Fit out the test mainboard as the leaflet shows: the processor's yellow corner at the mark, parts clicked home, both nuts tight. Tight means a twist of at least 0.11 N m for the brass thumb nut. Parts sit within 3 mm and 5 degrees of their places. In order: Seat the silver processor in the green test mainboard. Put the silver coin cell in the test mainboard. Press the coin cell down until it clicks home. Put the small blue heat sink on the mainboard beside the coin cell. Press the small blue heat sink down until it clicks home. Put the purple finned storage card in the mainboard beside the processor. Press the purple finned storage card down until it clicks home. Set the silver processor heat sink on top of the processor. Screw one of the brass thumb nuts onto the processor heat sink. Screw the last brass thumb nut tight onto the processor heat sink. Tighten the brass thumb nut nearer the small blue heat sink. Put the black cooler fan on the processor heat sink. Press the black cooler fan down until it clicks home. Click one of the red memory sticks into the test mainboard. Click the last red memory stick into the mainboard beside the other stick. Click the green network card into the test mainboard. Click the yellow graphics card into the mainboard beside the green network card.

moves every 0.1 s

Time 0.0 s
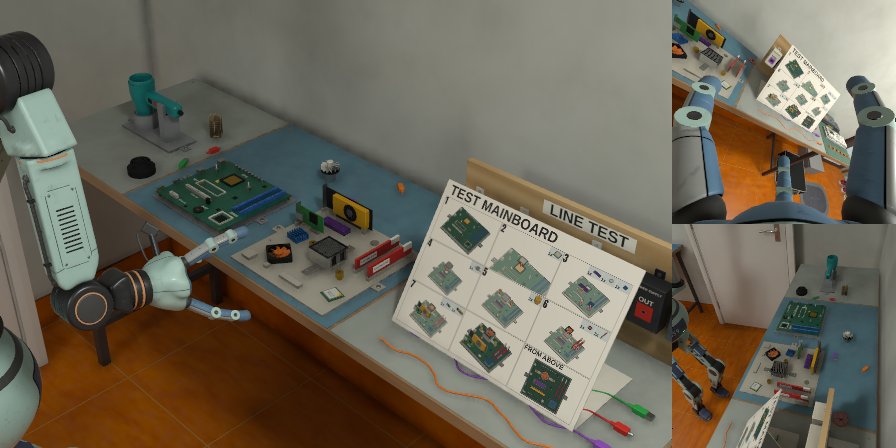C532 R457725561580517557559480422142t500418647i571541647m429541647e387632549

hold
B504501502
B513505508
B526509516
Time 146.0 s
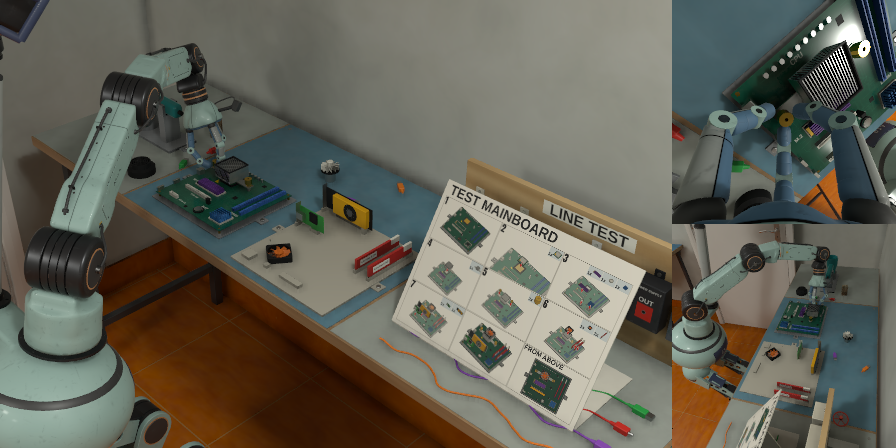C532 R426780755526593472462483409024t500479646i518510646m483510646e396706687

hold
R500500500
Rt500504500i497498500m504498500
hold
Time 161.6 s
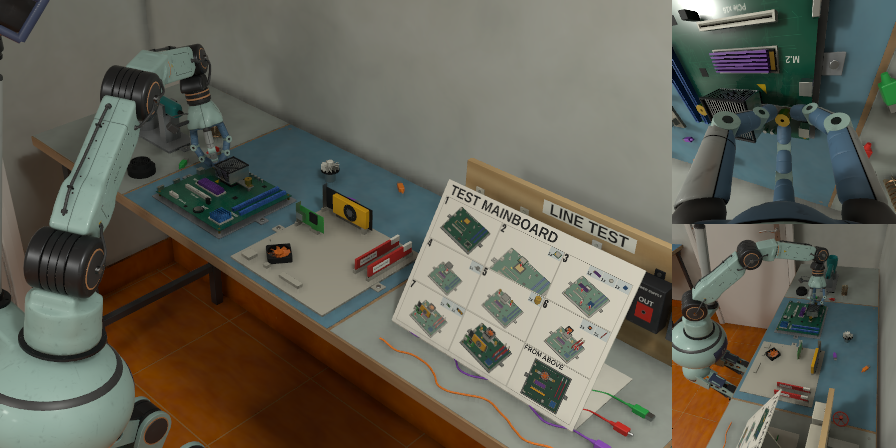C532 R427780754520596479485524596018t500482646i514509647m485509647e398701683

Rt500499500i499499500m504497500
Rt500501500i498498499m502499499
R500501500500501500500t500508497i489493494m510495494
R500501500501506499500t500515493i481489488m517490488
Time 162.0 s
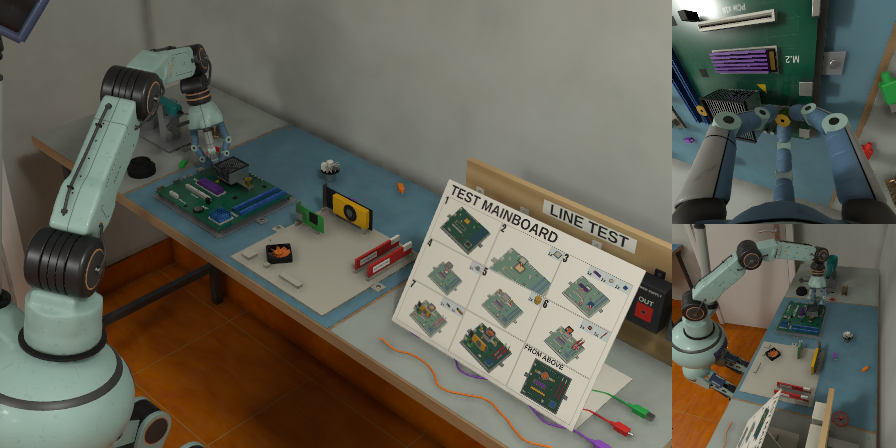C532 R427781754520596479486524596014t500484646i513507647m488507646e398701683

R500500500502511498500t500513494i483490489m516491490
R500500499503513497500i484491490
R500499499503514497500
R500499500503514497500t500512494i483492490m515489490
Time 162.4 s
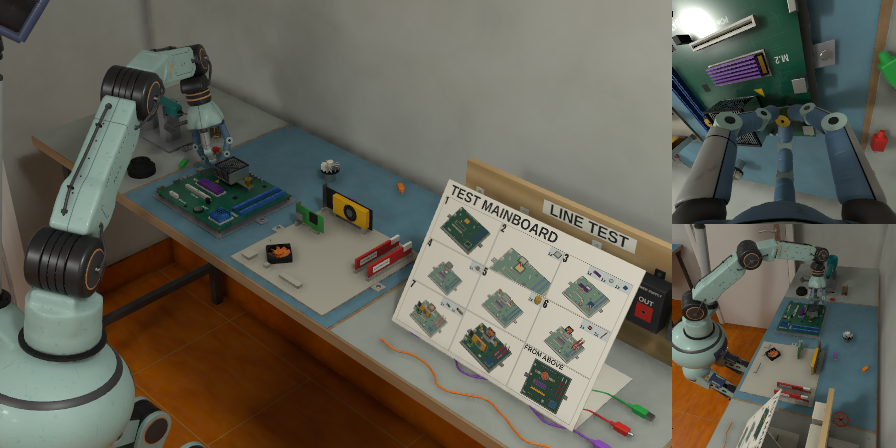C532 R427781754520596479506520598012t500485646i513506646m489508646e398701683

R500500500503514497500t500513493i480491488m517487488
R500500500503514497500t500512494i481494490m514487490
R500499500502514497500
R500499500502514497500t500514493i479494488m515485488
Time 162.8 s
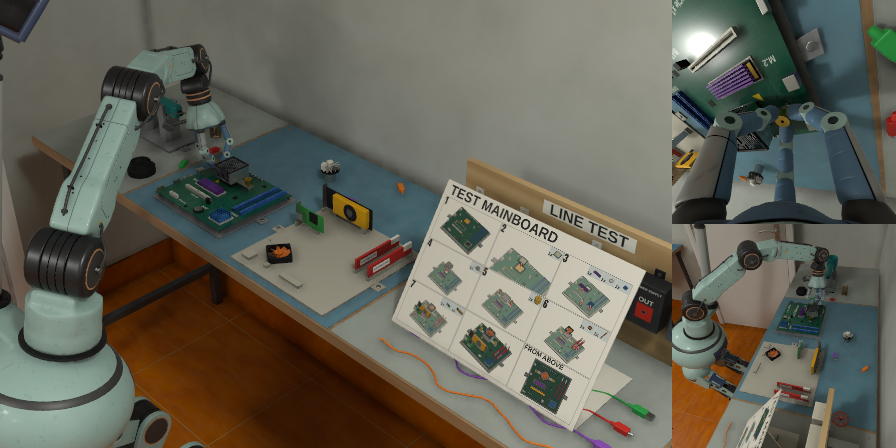C532 R427781754520596479527516595012t500485646i513505646m490509646e398702683

R500500499503513497500t500515492i477493487m517483487
R500499499503510497500t500516491i476493485m518482485
R500499500501507498500i476494486
R500499500501505499500i475494486
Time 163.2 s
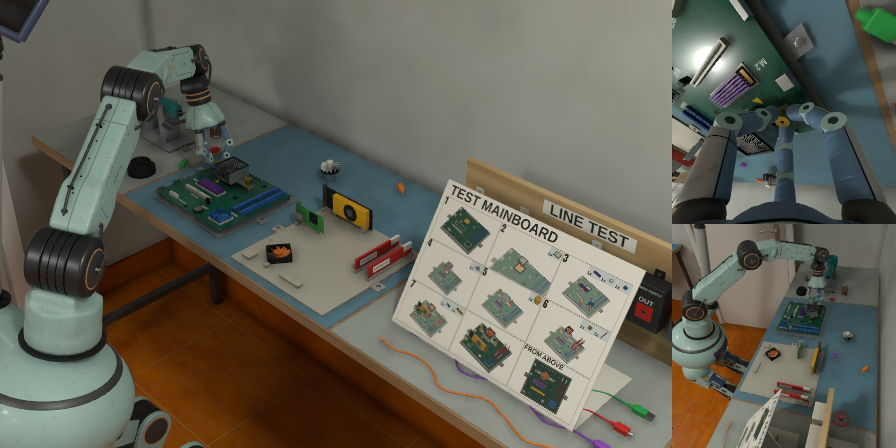C532 R427781754520596479540512591011t500486645i512505646m490509646e398702683

R500499499501504499500
R500499499501505499500i475495486m517481485
R500499500501505499500
R500499500501505498500
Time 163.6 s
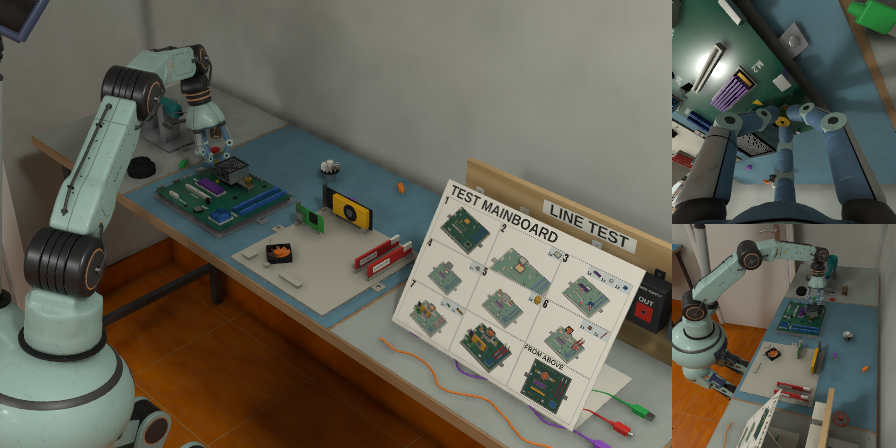C532 R427781754520596479546510588011t500486645i512505646m490509646e398701683

R500499500501505498500i475496486m517480485
R500499499501505499500
R501499499501505499500
R501499500501504499500
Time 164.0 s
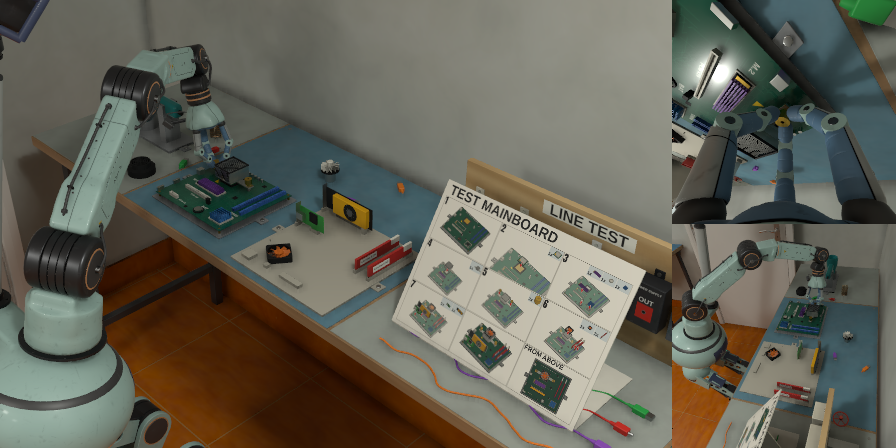C532 R426781754520596479552508585011t500486645i512506646m489509646e398701683

R500500500500499500500m517479485
hold
hold
Ri476496487
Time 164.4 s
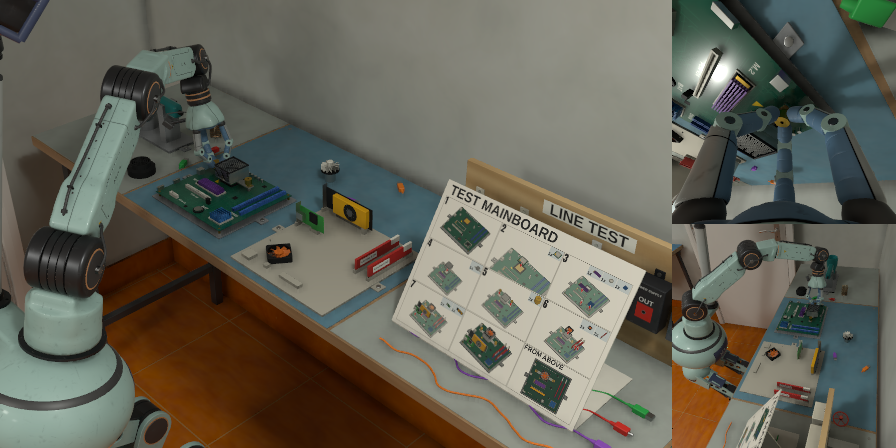C532 R426781754520596480551508586011t500486645i511506645m488508646e398701683

hold
Rt500510495i485495493m514489491
Rt500502499i496499499m503497498
Rt500498500i501500500m499501500
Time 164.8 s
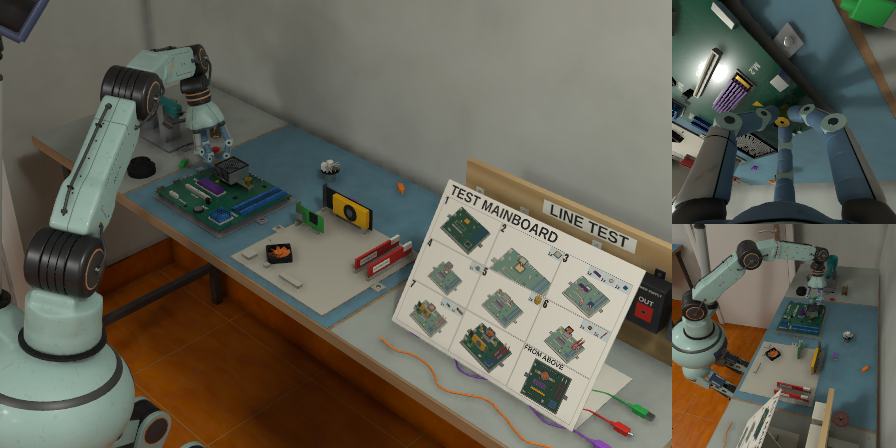C532 R426781754520596480551508586013t500485646i512507646m488509647e398701683

Rt500496500i503502500m497501500
Ri502502499
hold
Rt500501500
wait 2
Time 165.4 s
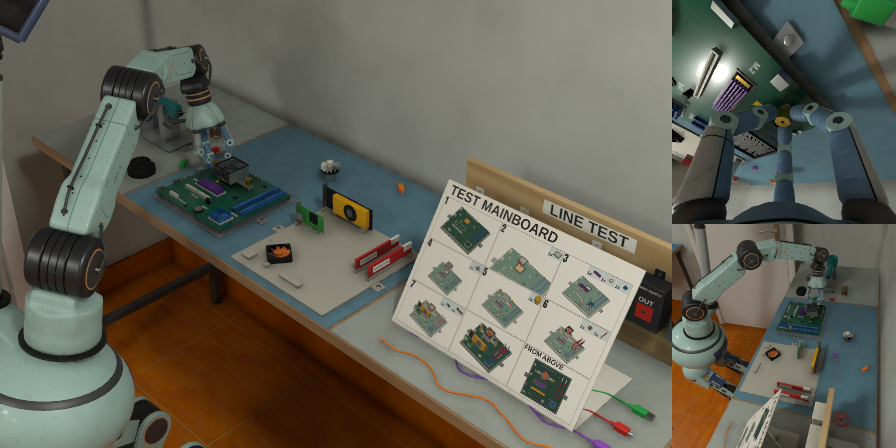C532 R427781754520596479551508586018t500483645i514509645m485510647e398701683

R500499500t500499501i502501501m498501500
R500498500t500498501i503501501
Rt500498501m498500500
hold
Rt500499500i501501500
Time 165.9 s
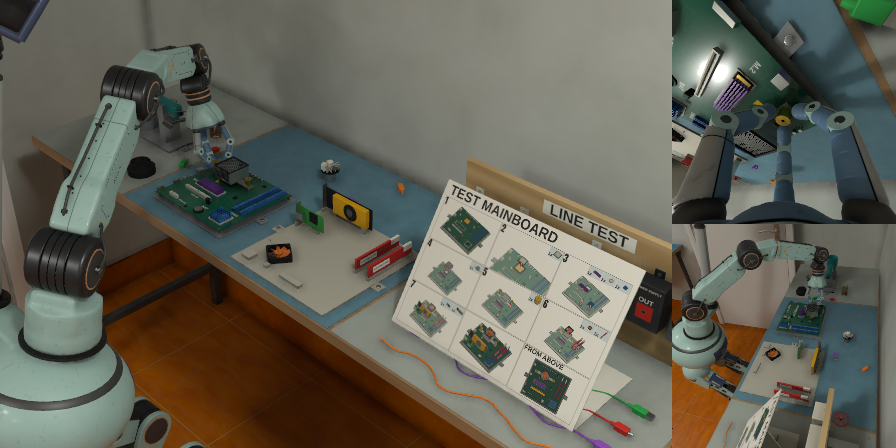C532 R427780754520596479551508586023t500481647i517510646m483510647e398701683

Rt500499500m499500500
R500496499
R500485499
R503475496503501502500
R510471489510504504500
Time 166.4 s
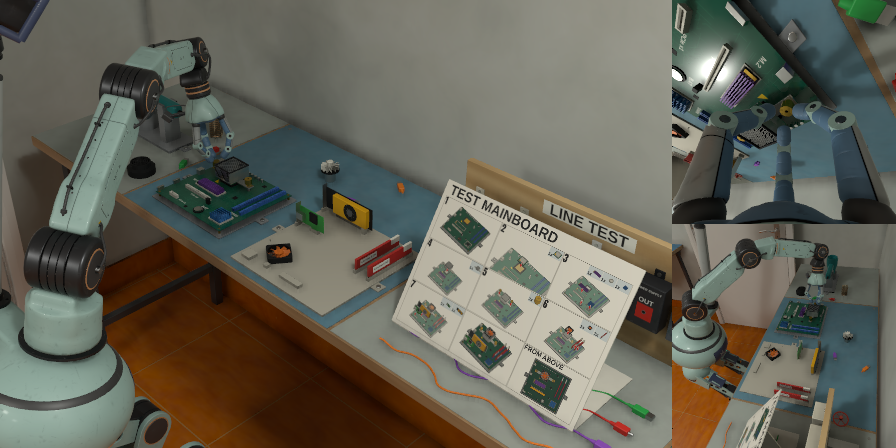C532 R427774754519596481551507585024t500480646i517510646m482510647e398698681

R518473481515506507500
R524480474518508509500
R527490471518510511500
R530499469516512513500
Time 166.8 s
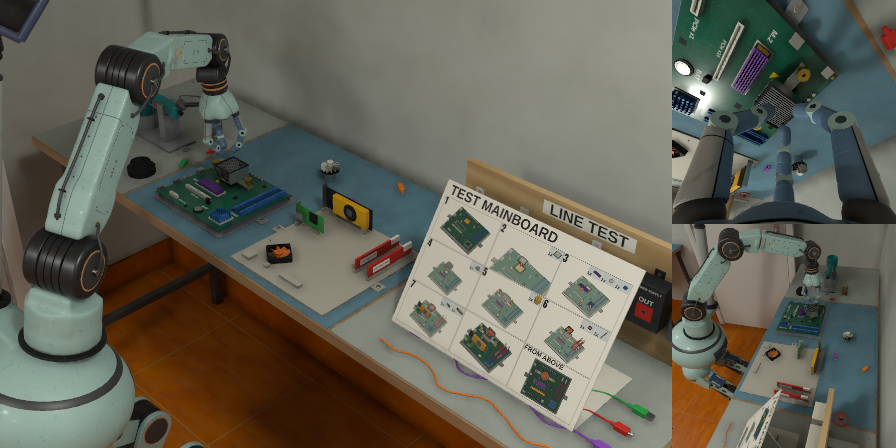C532 R436766744506600504561493579024t500480646i517510646m482510647e403682662

R531506469512512515500
R528513473508510517500
R522518478505508516500
R515524486503505511500
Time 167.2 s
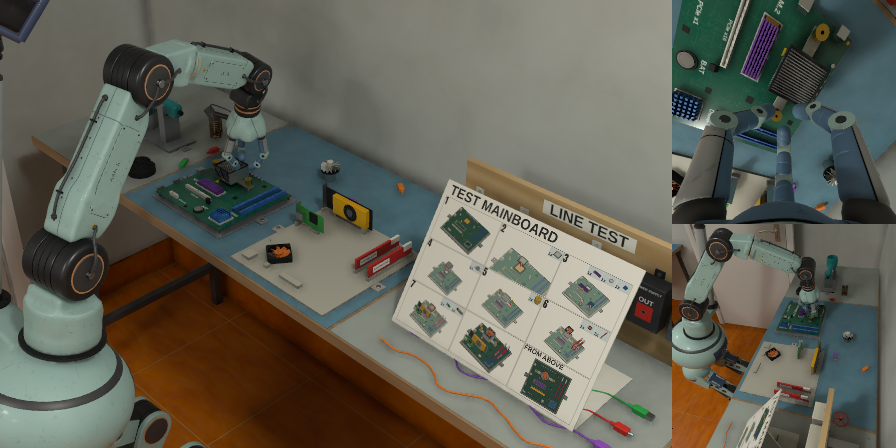C532 R447771733484597518574499567024t500480646i517510646m482510647e410679653

R508525493502502506500
R503521497
R500513499
R500507500
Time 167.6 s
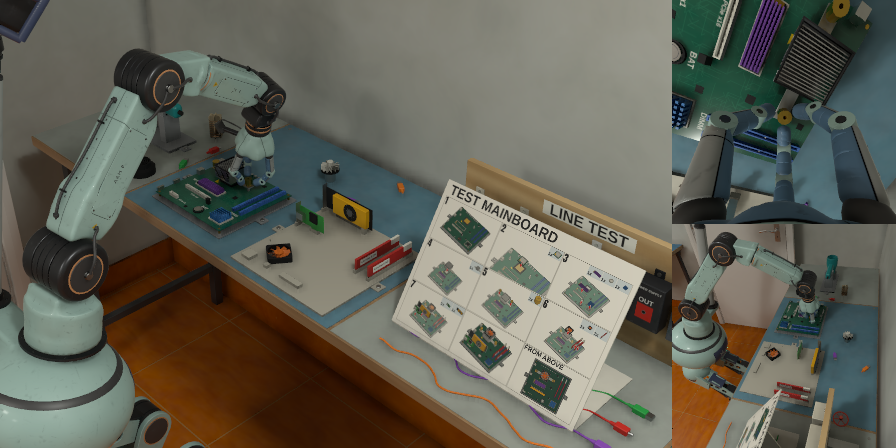C532 R449779731479596521575502566024t500480646i517510646m482510647e414682655

R500502500
R500500500
hold
Rt500505500i497498500m505497500
R499501501
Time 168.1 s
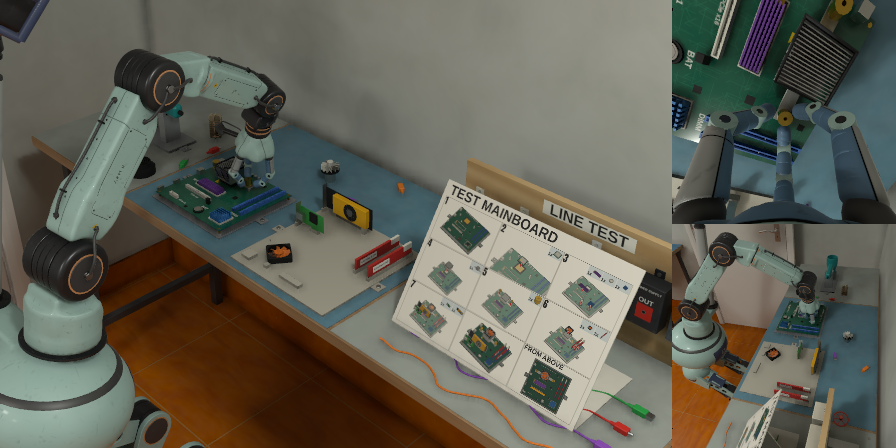C532 R449780731480596521575502566023t500481647i517510646m483510647e414682655

Rt500505500i497498500m505497500
Rt500505500i496498500m505497499
Rt500501500i500499500m502499499
Rt500507496i491494495m510494494
R500501500500502501500t500514492i483490489m518489488
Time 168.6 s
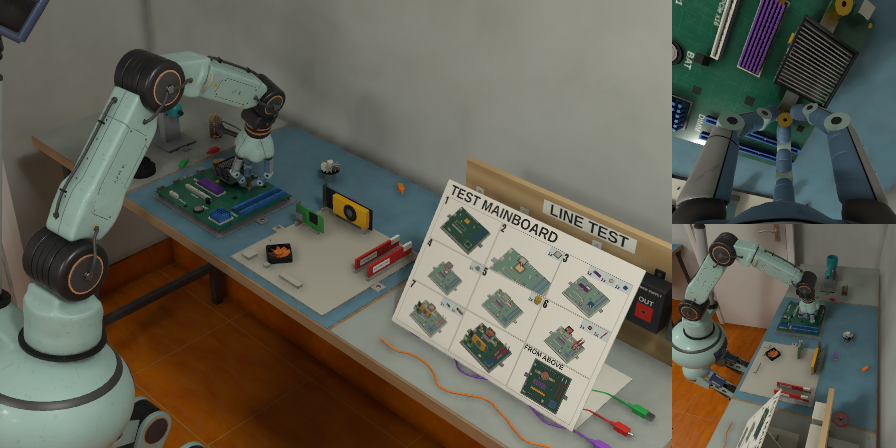C532 R449780731480596520575502566015t500485647i514508646m487508647e414682655

R500500500499507502500t500518490i478487485m523487484
R500500500498512503500m522487486
R500499500497514503500t500516491m520487487
R500499501497514503500
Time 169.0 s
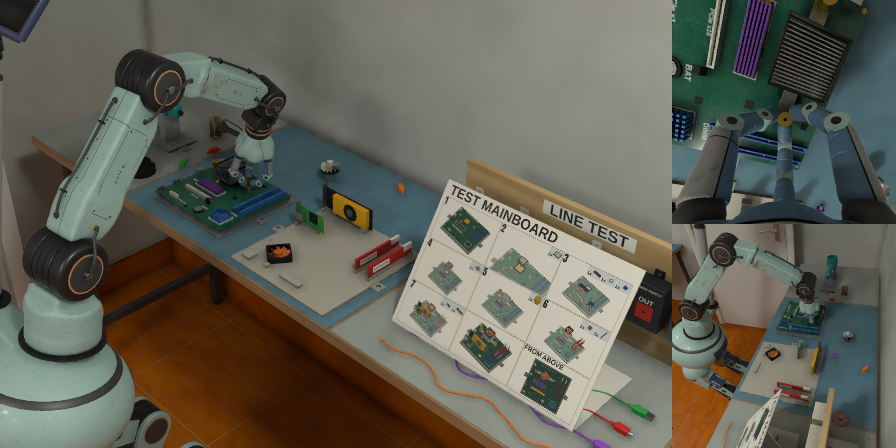C532 R449780731479596521584507554012t500487646i514507646m490508645e414682655

R499499501498514503500i478489486
R499499501498514503500
R500499501497514503500
R500499501497514503500i477492487m517484487
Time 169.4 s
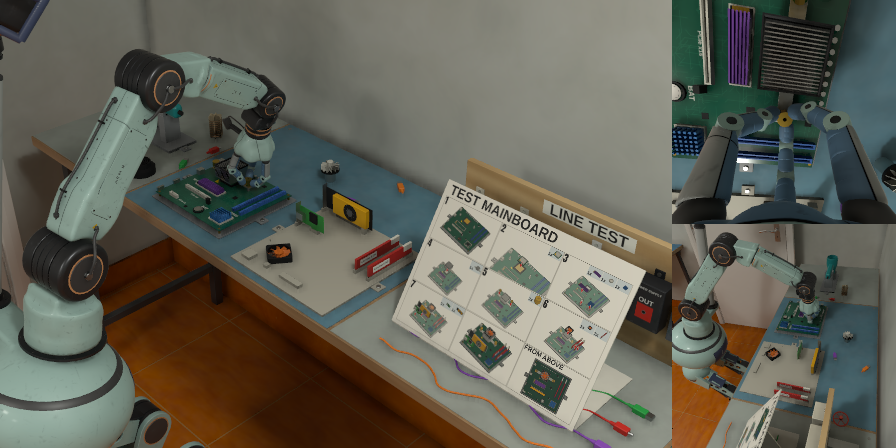C532 R449780731480596521593512535012t500486646i514505645m491509646e414682655

R500499500498514503500
R500499500498514503500t500515492i480496489m514483489
R500499500497514503500t500517491i477495487m515481487
R500499500497513503500m515480487
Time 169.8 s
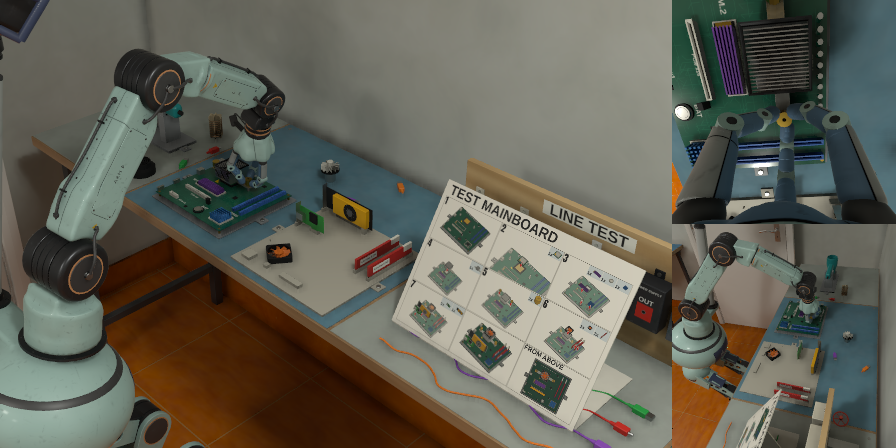C532 R449780731480596521597517515012t500486646i514504645m491510646e414682655

R500499500498509503500i476496487m515479487
R500499500499506502500t501517490m514479487
R500500500500505501500
R500500500500505501500
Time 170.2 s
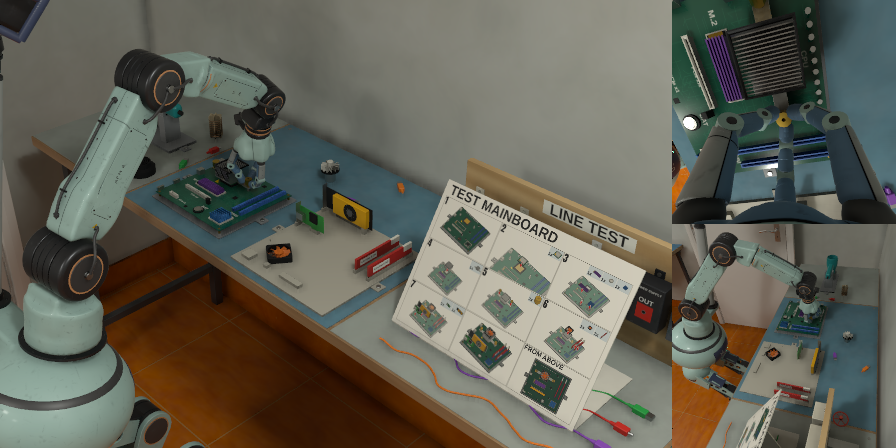C532 R449780731480596521598520504012t500486646i513505645m490509646e414682655

R500499500499505502500t501518490i477497487m514478486
R500499500499505502500
R500500500499505501500
R499499500499504501500
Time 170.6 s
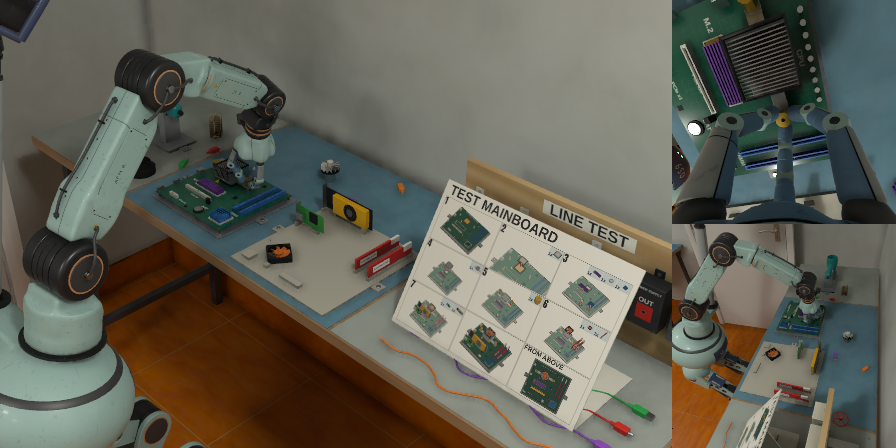C532 R449780731480596521598521496012t500486646i512506645m489508646e414682655

R499499499499504501500
R500500499499505502500t501518489m515478486
R500500499499505502500
R499499499499506502500
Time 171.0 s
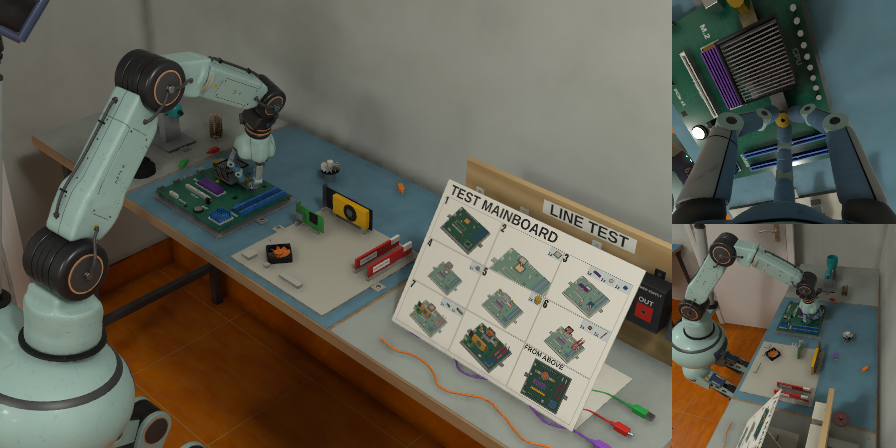C532 R449780731480596521597523490012t500485646i512506645m489508646e414682655

R499499499498510502500t501519489i479496489m515478486
R499499499498512503500
R499499499499509503500
R499499499499506502500
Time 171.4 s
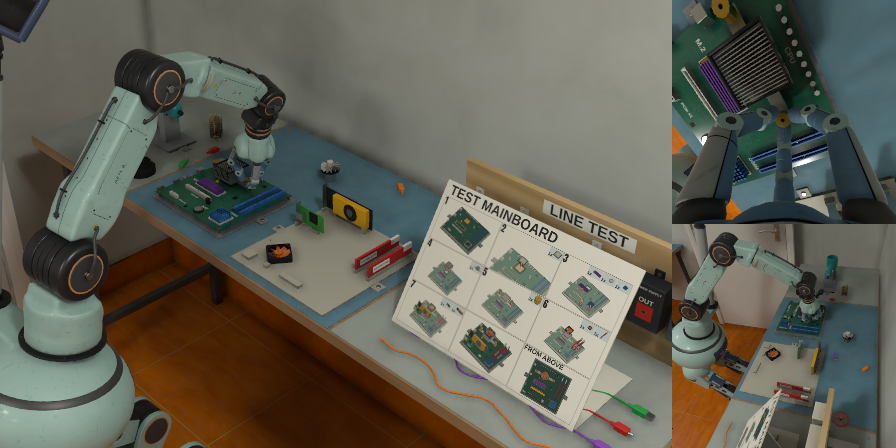C532 R449780731480596521594525476012t500485646i511507645m488507646e414682655

R499499499499505501500
R499499499499505501500
R499499499499505502500t501519489i481495489m514477486
R499499499499504502500
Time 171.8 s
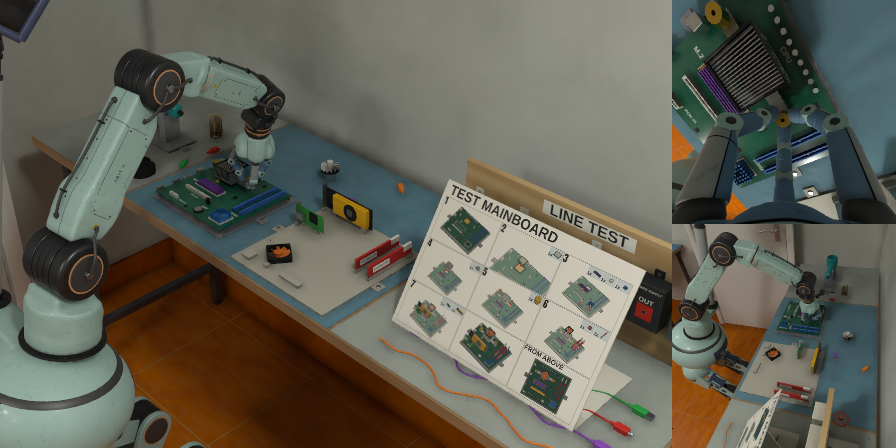C532 R449780731480596521591526469012t500485646i511507645m488507646e414682655

hold
hold
R501500498500501500500i480492489m515497493
Ri483489489m518506493
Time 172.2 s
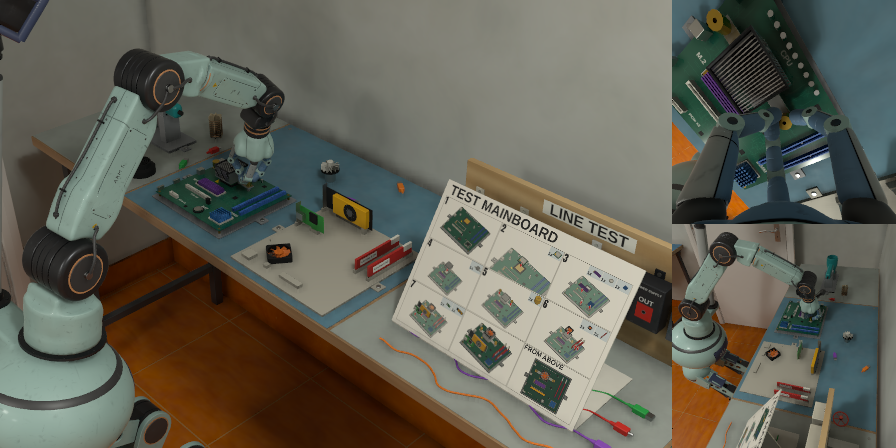C532 R449780732480596521591526467011t500488645i509510644m490489640e414682655

R501500497
Rt500511494i488492493m510501495
Rt500502499i497498498m502500499
R502499496t500498501i501500500m498500500
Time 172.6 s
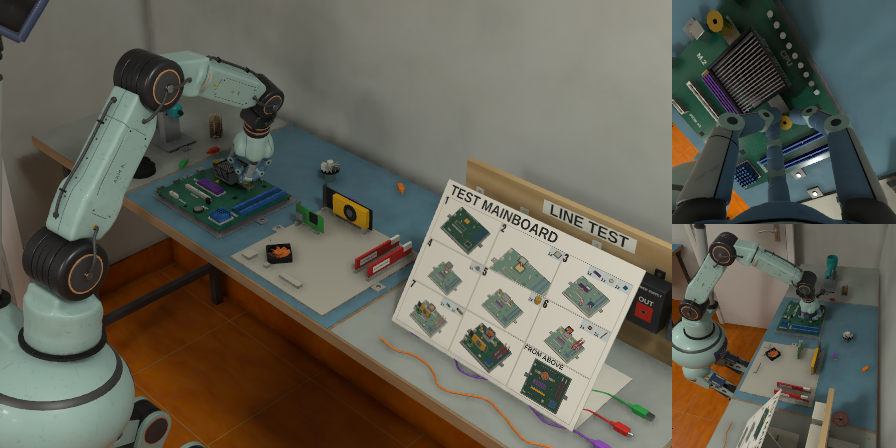C532 R449780732480596522590527467011t500488645i511510645m491489640e414682655

R502498497t500496500i502502500m496501500
R501496498t500494500i505503500m492507502
R501494499t500490500i509504500m489512504
R500494499i509502501m491515505
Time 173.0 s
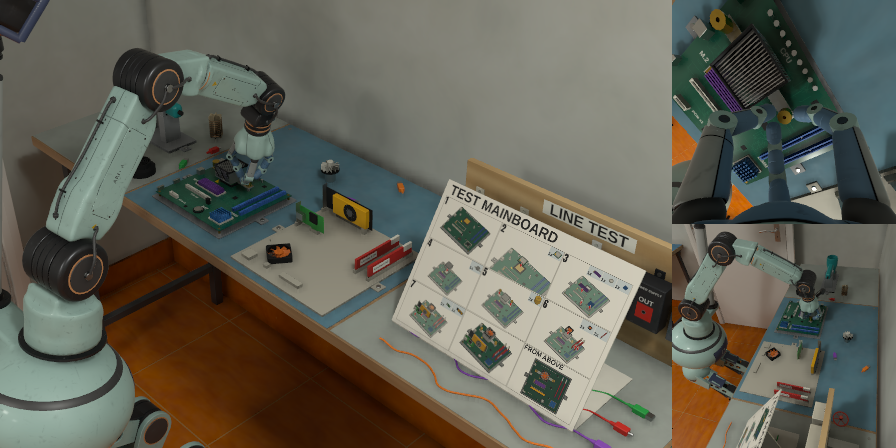C532 R449778731480596521590527467024t500479646i517513645m482497643e413681654

R500495500i505500501m494514504
R500496500i502499501m498511503
Rm499508502
hold
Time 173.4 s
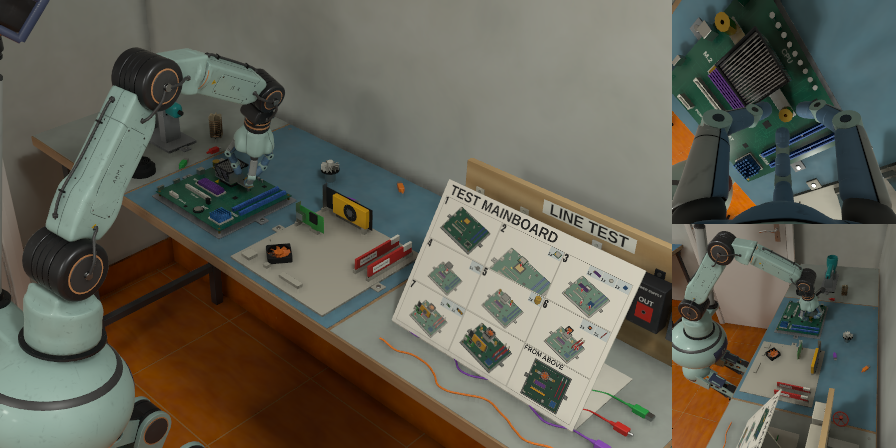C532 R449777731480596521590527467032t500475646i521513646m479510646e413681654

hold
R501500500503500503500t500504500i497498500m503499500
R502501499506497505500
R502503499509481500500i497498500
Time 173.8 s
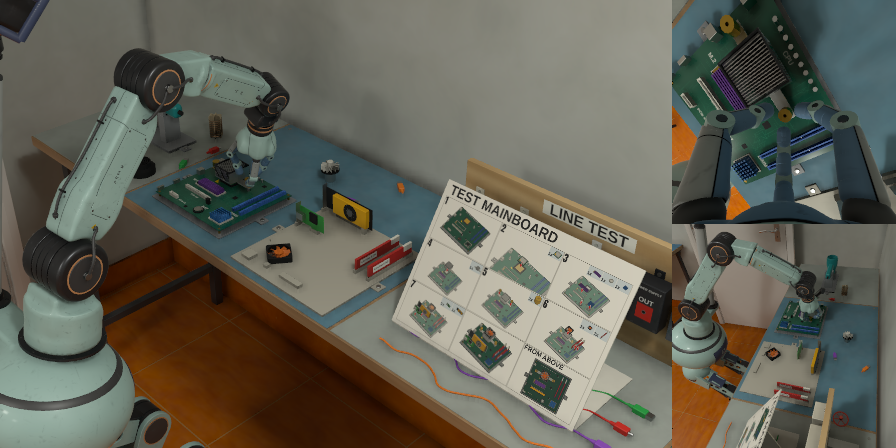C532 R450777731475593526591532473027t500479646i519511646m481510646e414681653

R501505500512464492500t500503499i495497498m506497498
R500506500512457488500t500499500i500499500m501500500
R500506500510455486500t500506498i492495496m509495496
R500505501508454484500t500498501i501501501m499501501
